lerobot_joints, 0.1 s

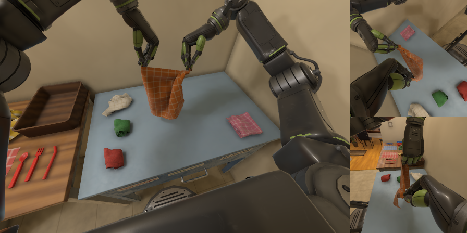R joints 84 42 -54 73 120 -96 -12, 483 -180 1138, -44 26 -86, 47 88 3, 0, tips 15 47 123, 22 53 126, 3 47 125, -13 47 122, -28 49 109. L joints 113 3 -89 50 121 -97 -41, 499 -15 1162, -4 36 -93, 10 93 35, 0, tips 15 -53 121, 24 -55 127, 5 -40 121, -12 -47 122, -28 -49 110. Torso joints 412. Base. Head -15 52. Camera 97 -22 1374, 59 -16 -79, -26 -97 0
{"right_j1.pos": 84.4, "right_j2.pos": 42.5, "right_j3.pos": -54.1, "right_j4.pos": 73.1, "right_j5.pos": 119.6, "right_j6.pos": -95.7, "right_j7.pos": -12.0, "right_grip.pos": 0, "right_thumb_x.pos": 15.1, "right_thumb_y.pos": 46.9, "right_thumb_z.pos": 123.4, "right_index_x.pos": 21.7, "right_index_y.pos": 52.8, "right_index_z.pos": 126.4, "right_middle_x.pos": 3.2, "right_middle_y.pos": 46.6, "right_middle_z.pos": 125.3, "right_ring_x.pos": -12.8, "right_ring_y.pos": 47.3, "right_ring_z.pos": 121.8, "right_little_x.pos": -27.6, "right_little_y.pos": 49.0, "right_little_z.pos": 109.3, "left_j1.pos": 113.0, "left_j2.pos": 2.7, "left_j3.pos": -89.1, "left_j4.pos": 49.9, "left_j5.pos": 120.9, "left_j6.pos": -96.7, "left_j7.pos": -41.5, "left_grip.pos": 0, "left_thumb_x.pos": 15.0, "left_thumb_y.pos": -53.3, "left_thumb_z.pos": 121.3, "left_index_x.pos": 23.8, "left_index_y.pos": -54.6, "left_index_z.pos": 126.9, "left_middle_x.pos": 4.7, "left_middle_y.pos": -40.2, "left_middle_z.pos": 121.1, "left_ring_x.pos": -12.4, "left_ring_y.pos": -46.9, "left_ring_z.pos": 121.6, "left_little_x.pos": -27.5, "left_little_y.pos": -49.3, "left_little_z.pos": 109.6, "t1.pos": 412.5, "forward.pos": 0.0, "left.pos": 0.0, "turn_left.pos": 0.0, "pan.pos": -15.1, "tilt.pos": 52.1}

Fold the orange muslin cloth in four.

{"right_j1.pos": 83.8, "right_j2.pos": 43.0, "right_j3.pos": -54.2, "right_j4.pos": 74.5, "right_j5.pos": 119.4, "right_j6.pos": -94.8, "right_j7.pos": -10.5, "right_grip.pos": 0, "right_thumb_x.pos": 21.3, "right_thumb_y.pos": 86.3, "right_thumb_z.pos": 97.6, "right_index_x.pos": 18.3, "right_index_y.pos": 25.7, "right_index_z.pos": 112.8, "right_middle_x.pos": 5.6, "right_middle_y.pos": 34.8, "right_middle_z.pos": 118.2, "right_ring_x.pos": -12.8, "right_ring_y.pos": 47.2, "right_ring_z.pos": 121.8, "right_little_x.pos": -27.6, "right_little_y.pos": 48.9, "right_little_z.pos": 109.3, "left_j1.pos": 113.1, "left_j2.pos": 1.1, "left_j3.pos": -87.7, "left_j4.pos": 48.5, "left_j5.pos": 120.1, "left_j6.pos": -99.7, "left_j7.pos": -49.7, "left_grip.pos": 0, "left_thumb_x.pos": 21.1, "left_thumb_y.pos": -85.3, "left_thumb_z.pos": 99.1, "left_index_x.pos": 17.6, "left_index_y.pos": -23.8, "left_index_z.pos": 111.8, "left_middle_x.pos": 5.6, "left_middle_y.pos": -35.6, "left_middle_z.pos": 118.2, "left_ring_x.pos": -12.4, "left_ring_y.pos": -47.4, "left_ring_z.pos": 121.6, "left_little_x.pos": -27.9, "left_little_y.pos": -50.2, "left_little_z.pos": 109.5, "t1.pos": 412.5, "forward.pos": 0.0, "left.pos": 0.1, "turn_left.pos": 0.0, "pan.pos": -15.2, "tilt.pos": 52.1}
